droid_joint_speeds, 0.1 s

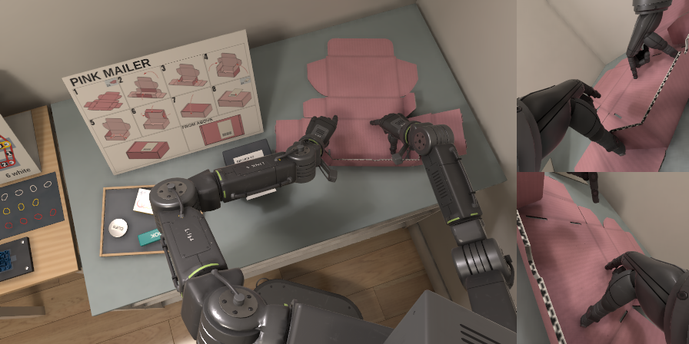R joints 44 7 -41 54 45 -52 -22, 623 -36 810, 1 0 -100, 71 70 0, 62, tips 13 -12 103, 13 90 104, 5 37 62, -8 34 56, -18 33 50. L joints 44 41 -73 99 2 -45 68, 570 118 857, 33 -8 -94, -91 23 -34, 62, tips 13 12 103, 13 -89 104, 5 -37 62, -8 -33 56, -18 -33 50. Torso joints 772. Base. Camera 110 186 1888, 29 7 -95, 26 -97 0

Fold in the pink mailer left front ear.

[0.00, 0.00, 0.00, 0.00, 0.00, 0.00, 0.00, 0.41, 0.000, 0.000, 0.000, 0.000, -0.011, 0.001, 0.000, 0.000, 0.000, 0.000, 0.000, 0.000, 0.000, 0.000, 0.000, 0.20, -0.28, -0.13, -0.24, 0.26, 0.21, -0.32, 0.25, 0.000, 0.000, 0.000, 0.000, 0.000, 0.000, 0.000, 0.000, 0.000, 0.000, 0.000, 0.000, 0.000, 0.000, 0.000, 0.000, 0.000, 0.000, 0.00]
